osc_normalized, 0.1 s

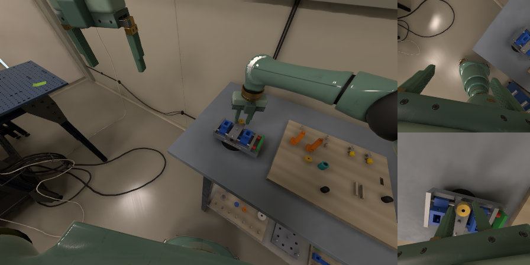R 584 -81 91, -1 0 -100, 8 -100 0, 34. L 444 259 358, 0 0 -100, 0 -100 0, 110. Base. Camera 162 14 513, 61 12 -78, 19 -98 0

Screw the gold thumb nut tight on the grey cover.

[0.000, 0.000, 0.000, 0.001, 0.001, 0.341, 0.38, 0.000, 0.000, 0.000, 0.000, 0.000, 0.000, -1.00, 0.000, 0.000, 0.000]
